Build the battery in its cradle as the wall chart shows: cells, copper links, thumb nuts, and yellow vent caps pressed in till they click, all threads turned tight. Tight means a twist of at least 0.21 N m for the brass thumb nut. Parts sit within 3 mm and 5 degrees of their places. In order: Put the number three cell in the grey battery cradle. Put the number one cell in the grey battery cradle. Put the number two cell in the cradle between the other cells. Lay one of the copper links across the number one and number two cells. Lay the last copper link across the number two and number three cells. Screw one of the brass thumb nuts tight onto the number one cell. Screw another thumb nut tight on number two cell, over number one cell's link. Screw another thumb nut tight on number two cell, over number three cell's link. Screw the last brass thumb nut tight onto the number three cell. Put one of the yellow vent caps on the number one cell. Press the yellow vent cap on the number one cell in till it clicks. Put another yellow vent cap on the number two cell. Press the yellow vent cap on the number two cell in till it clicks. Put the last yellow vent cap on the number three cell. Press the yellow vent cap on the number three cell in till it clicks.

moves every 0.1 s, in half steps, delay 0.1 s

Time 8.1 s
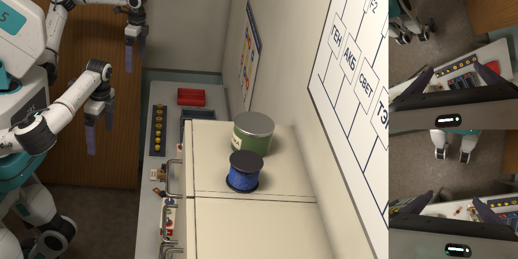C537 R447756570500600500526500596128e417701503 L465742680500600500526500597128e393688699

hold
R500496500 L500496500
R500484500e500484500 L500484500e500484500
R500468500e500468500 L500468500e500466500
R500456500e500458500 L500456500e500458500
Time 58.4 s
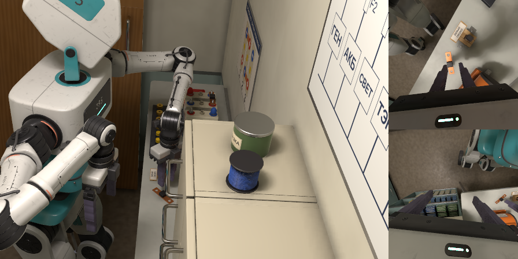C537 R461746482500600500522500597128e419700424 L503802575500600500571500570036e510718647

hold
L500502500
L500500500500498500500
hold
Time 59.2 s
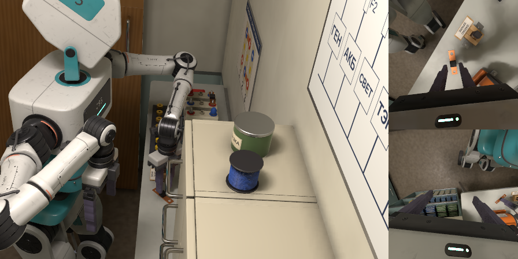C537 R461746482500600500522500597128e418700424 L502807573500600500571500571036e511721645

L500532500500500498464e501512496
L500518500
hold
hold
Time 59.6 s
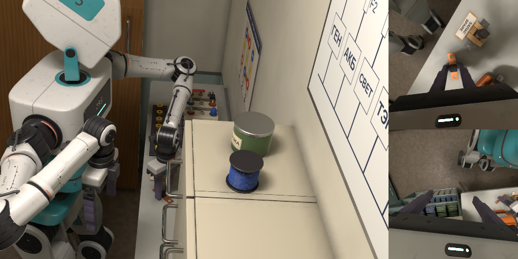C537 R461746482500600500522500597128e418700424 L501815573500600501571500570036e511724643

hold
hold
L502496502
L504472503
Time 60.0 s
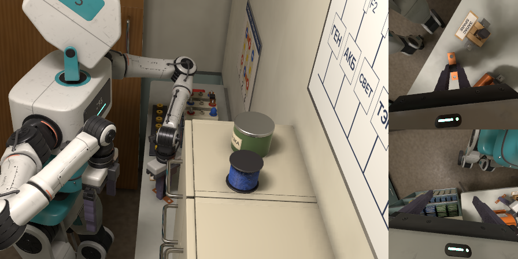C537 R461746482500600500522500597128e418700424 L501815573500600500571500570021e511724643

L503440507498502500500
L510414526500506500500
L518400548500510500500
L523406569500514502500
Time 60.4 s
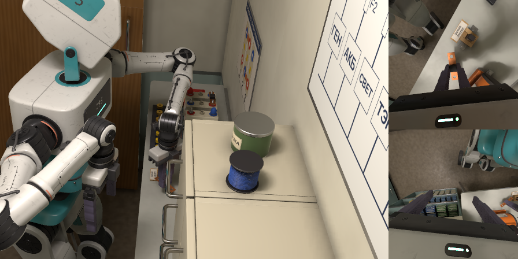C537 R461746482500600500522500597128e419700424 L503800577501600500573500568021e510718648

L524418585502518502500
L524430595502522500500
L523438603502524500500e424474590
L522444607502524500500e417480581
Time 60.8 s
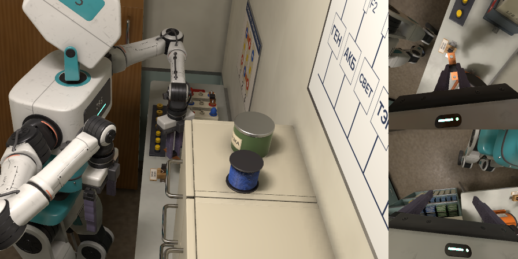C537 R461746482500600500522500597128e418700424 L508783596500600499582500557021e498709668

L522450609502524500500
L521454613502526500500
L521456615502528500500
L523460616502528500500
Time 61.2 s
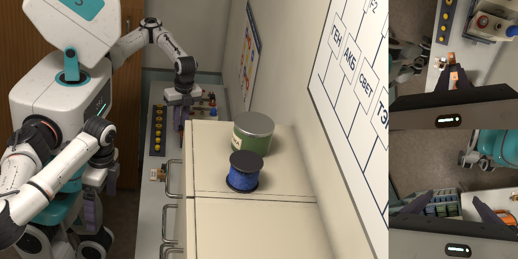C537 R461746482500600500522500597128e418700424 L513771621500600499592500539021e478707685

L525466616502528500500
L528476619502530498500
L529486617502530498500
L527500604504528501500
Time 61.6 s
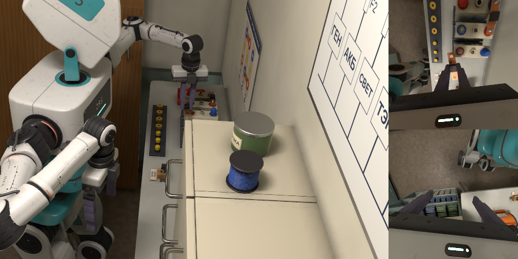C537 R461746482500600500522500597128e418700424 L518764646500600498598500518021e462710693

L526514588504522501500
L519524556502514498500
L509526528502508498500
L504516511
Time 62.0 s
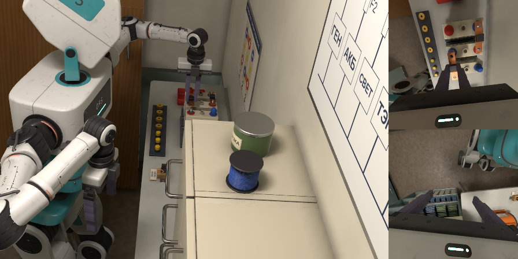C537 R461746482500600500522500597128e418700424 L522768662500600499600500503021e456712694

hold
hold
hold
L500504498
L502510498500498500500
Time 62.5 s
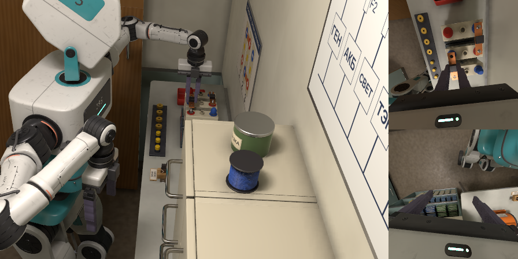C537 R461746482500600500522500597128e419700424 L523769663500600500600500502021e455712694

L502512498
L500512500
L498514500
L500516500
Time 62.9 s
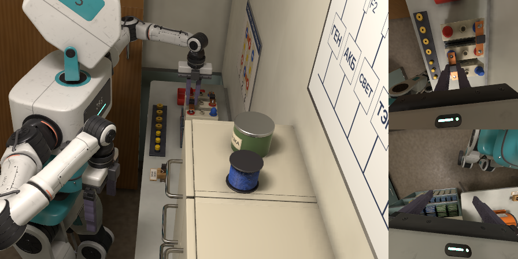C537 R461746482500600500522500597128e419700424 L523772662500600500600500503021e455712694

L500516500
L500514500
hold
L500502500
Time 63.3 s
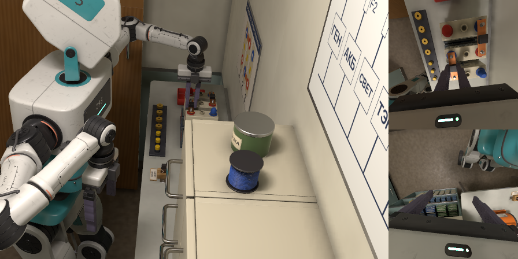C537 R461746482500600500522500597128e419700424 L523775662500600500600500503021e455712694

hold
hold
L500502500500500500510
L500502500500500500509
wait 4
